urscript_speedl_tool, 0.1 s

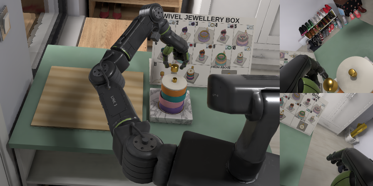R 501 631 770, 0 100 0, 30 0 95, 96, tips 15 -12 123, 21 106 124, 4 106 125, -13 107 122, -28 104 102. L 182 774 1077, -1 100 1, -100 -1 6, 23, tips 15 -21 124, 15 -74 125, 6 -43 71, -10 -41 61, -22 -40 55. Base. Camera 951, 4 65 76, 100 -7 0

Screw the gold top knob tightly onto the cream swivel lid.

speedl(in_tool([0.000, 0.000, 0.000, 0.00, 0.00, 0.00]), a=5) # right
rq_move(0) # right
set_thumb([0.000, 0.000, 0.000]) # right
set_index([0.000, 0.000, 0.000]) # right
set_middle([0.000, 0.000, 0.000]) # right
set_ring([0.000, 0.000, 0.000]) # right
set_little([0.000, 0.000, 0.000]) # right
speedl(in_tool([-0.003, -0.001, -0.008, 0.00, 0.00, 0.00]), a=5) # left
rq_move(176) # left
set_thumb([0.000, 0.000, 0.000]) # left
set_index([0.000, 0.000, 0.000]) # left
set_middle([0.005, 0.001, 0.009]) # left
set_ring([0.000, 0.000, 0.000]) # left
set_little([0.007, 0.006, 0.017]) # left
set_base([0.000, 0.000, 0.00])
